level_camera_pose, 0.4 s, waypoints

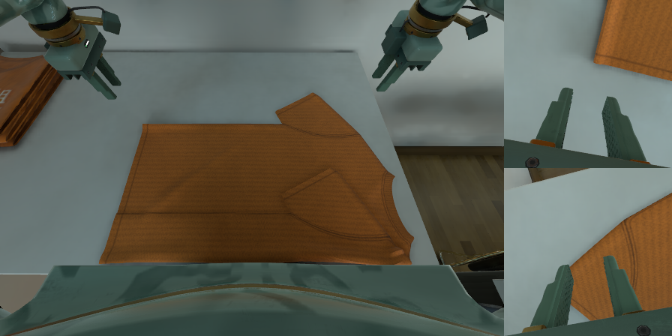R 311 323 403, 0 100 8, 1 8 -100, 32. L -331 325 379, 0 100 8, 0 8 -100, 32. Base. Head 0 63. Camera 471, 0 89 45, 100 0 0
R578581351500600508501508400032 L417581345500600508500508400032 B500500500 E500500

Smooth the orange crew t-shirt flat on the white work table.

R562594365500600503501503400035 L421594345500600503500503400032
